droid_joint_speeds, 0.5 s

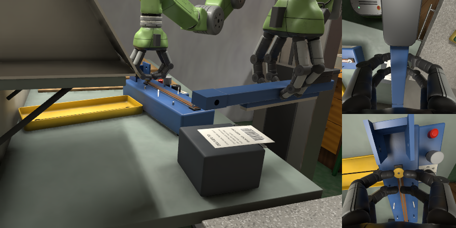R joints -21 11 36 67 122 147 -31, 525 -19 77, 1 3 -100, -99 11 0, 16, tips 19 -16 130, 18 16 129, -18 9 127, -18 -9 127. L joints 26 -7 82 39 118 151 1, 482 396 160, 0 0 -100, 1 100 0, 29, tips 18 22 146, 18 -23 146, -18 -23 146, -18 22 146. Torso joints 821. Base. Camera 926 732 292, -50 -79 -35, -85 52 5

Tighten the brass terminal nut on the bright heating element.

[0.00, -0.06, 0.11, -0.07, 0.01, 0.00, -0.38, 0.85, 0.000, -0.008, 0.002, 0.000, 0.010, 0.002, 0.000, 0.009, 0.001, 0.000, -0.009, 0.001, 0.00, -0.01, 0.01, 0.00, 0.00, 0.00, 0.00, 0.89, 0.000, 0.000, 0.000, 0.000, 0.000, 0.000, 0.000, 0.000, 0.000, 0.000, 0.000, 0.000, 0.000, 0.000, 0.000, 0.000]
